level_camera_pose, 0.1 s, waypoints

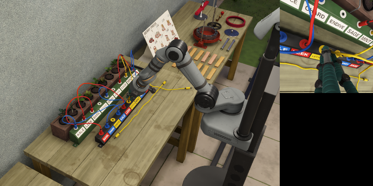R -15 1330 1493, -30 87 39, -53 -49 69, 16. Base. Camera 1417, 2 66 76, 100 -3 0
R496832623470587539447451569016 B500500500

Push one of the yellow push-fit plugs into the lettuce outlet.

R496836623470587538447451570007
